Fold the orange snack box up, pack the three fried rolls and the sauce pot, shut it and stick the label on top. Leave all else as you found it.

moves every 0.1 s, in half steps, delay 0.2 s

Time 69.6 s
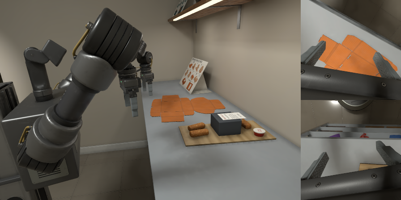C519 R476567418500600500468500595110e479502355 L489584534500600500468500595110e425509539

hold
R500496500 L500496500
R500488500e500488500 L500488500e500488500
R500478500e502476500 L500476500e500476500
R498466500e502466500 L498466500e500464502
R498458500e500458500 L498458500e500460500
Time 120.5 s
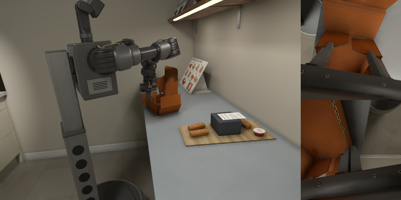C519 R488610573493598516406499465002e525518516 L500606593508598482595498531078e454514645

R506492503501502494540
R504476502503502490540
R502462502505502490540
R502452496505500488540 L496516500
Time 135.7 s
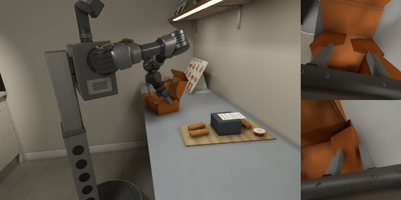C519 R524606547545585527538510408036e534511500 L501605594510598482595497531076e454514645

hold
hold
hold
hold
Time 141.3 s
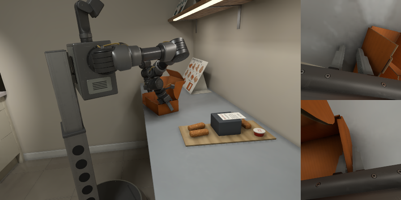C519 R526619544543588518539500408008e534520502 L492623619512597477538474411027e438522657

R510528497 L517454471500492474500
L519458468504492476500
L514474475501496484500e488490505
hold
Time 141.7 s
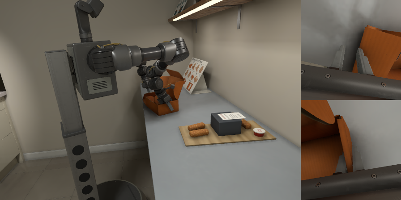C519 R526619544543588518539499408008e534520502 L494614615529593477537467413027e429520661

L507504493498500500500
hold
hold
L512484479509496489509
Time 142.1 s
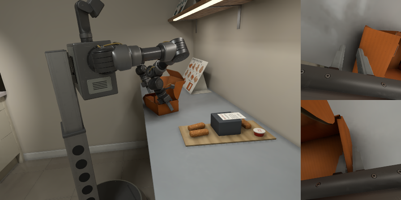C519 R526619544543588518538499408008e534520502 L494612614532592477537466413027e429519662

L519466464518490477500
L522454452521490472500
L525458446516492473500
L528470450514492479500
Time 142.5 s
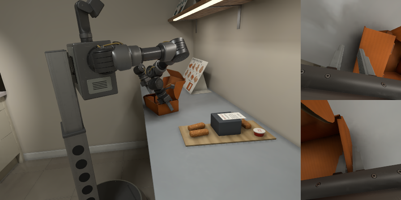C519 R526619544543588518538499408008e534520502 L496606608545589488537470412036e431517660

L531484448512494483500e572484456
L532504451511496491500
L532522455510500501500
L529534466511500507500
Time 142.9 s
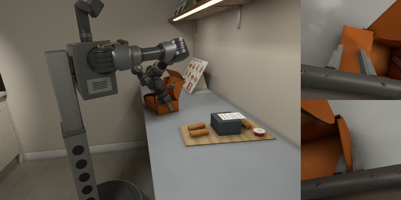C519 R526619544544588517538499408008e534520502 L501602598556583499538473411036e445514652

L520538482515500507500
L519544484515502509500
L522552482511502513500
L524566482507502513500
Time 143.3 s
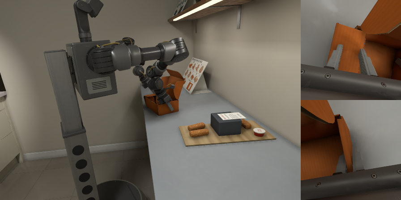C519 R526619544544588517538499408008e535521501 L503604595553584511539487409038e459511640

R512508503500500502500 L512508503498500502500 B500500500
L511508507496500502500
hold
hold
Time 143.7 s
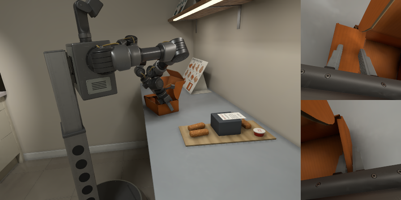C519 R528619544543589517538500407008e535520501 L505603595551585515540492408036e462509635

hold
R500512502500500498500 L497510510500500502540
R500514502502500496500 L494508520500502504540
R500518502503500492500 L489508529499504506540
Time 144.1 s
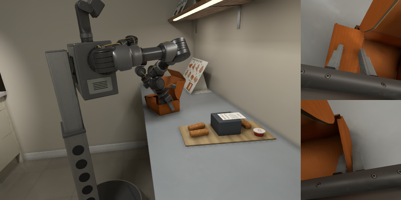C519 R528619544543589517538500407008e535520501 L505604595551585514539491408037e461510636

R500520502 L492506527497504506533
R500522502505500490500 L497508516492502501500
L502510504482500496500
L502514500475500492500
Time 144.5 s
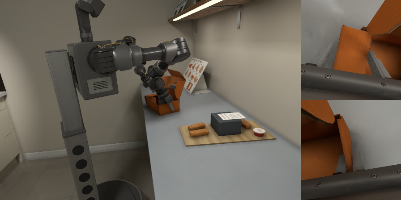C519 R528619544543589517538500407008e535520501 L503604599550586511537490408082e455511643

L502516500469500489500
L502516500467500487500e414558563
L502512500467500485500e413554555
L504506500477500490500e439538533
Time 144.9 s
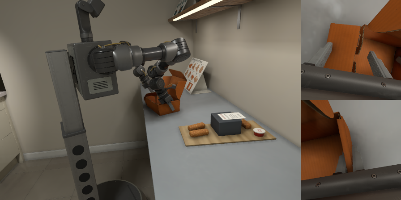C519 R528619544543588518538500408008e535520501 L503607599556583494536469412082e441521655

hold
hold
hold
L502504498
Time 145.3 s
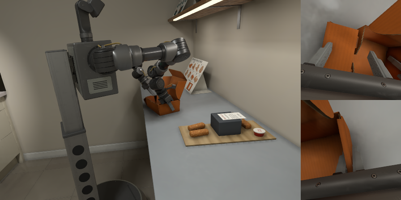C519 R528619544543588518538500408008e535520501 L503607599559579486535460415082e433525659

L498490504498500500476
L490458519496498500500
L482438541494498497500
L474452566494498497500
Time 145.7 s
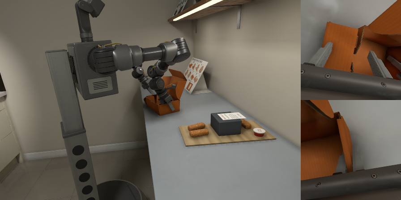C519 R528619544544588518538500407008e535520501 L502603600559579486535459416075e431523661

L467476583494500497500
L464494591494500497500e391500533
L467514585494500497500
L474544566
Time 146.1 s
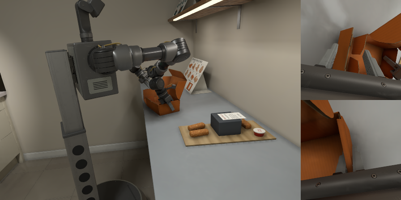C519 R528619544543588518538500408008e535520501 L496597616561577483535455418058e410520668

L484560545498500500500
R502520500503502492500 L494542522
L499514506
hold
